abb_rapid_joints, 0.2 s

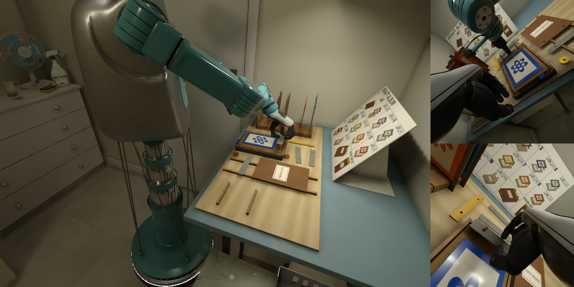R joints 56 7 -82 66 17 -87 100, 532 -87 68, 0 -6 -100, 81 -59 3, 9, tips 18 30 107, 18 63 108, 6 45 63. L joints 26 38 -55 126 20 -73 36, 370 100 132, 0 0 -100, -87 50 0, 15, tips 15 -32 124, 21 -62 126, 4 -62 125. Torso joints 428. Base. Camera 82 -811 540, 18 83 -52, 98 -21 -1
T_ROB_R: MoveAbsJ [56.4,6.8,-81.8,65.9,17.0,-87.0,100.0], vmax, fine, tool0;
T_ROB_R: g_MoveTo 8.7;
T_ROB_R: Set_thumb [18.2,30.2,106.6];
T_ROB_R: Set_index [18.2,62.7,108.3];
T_ROB_R: Set_middle [6.2,45.1,62.6];
T_ROB_L: MoveAbsJ [26.1,37.7,-54.7,125.6,20.3,-73.2,35.9], vmax, fine, tool0;
T_ROB_L: g_MoveTo 15.0;
T_ROB_L: Set_thumb [15.4,-31.7,124.1];
T_ROB_L: Set_index [21.1,-61.8,125.6];
T_ROB_L: Set_middle [4.1,-61.6,125.2];
Set_torso [427.9];
Set_base [0.0,0.0,0.0];

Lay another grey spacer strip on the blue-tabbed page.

T_ROB_R: MoveAbsJ [55.9,6.3,-82.0,64.5,16.5,-85.9,100.2], vmax, fine, tool0;
T_ROB_R: g_MoveTo 0.0;
T_ROB_R: Set_thumb [18.5,34.1,104.8];
T_ROB_R: Set_index [18.8,58.2,106.4];
T_ROB_R: Set_middle [6.3,45.2,62.7];
T_ROB_L: g_MoveTo 14.9;
T_ROB_L: Set_thumb [15.9,-32.0,124.2];
T_ROB_L: Set_index [21.5,-61.8,125.1];
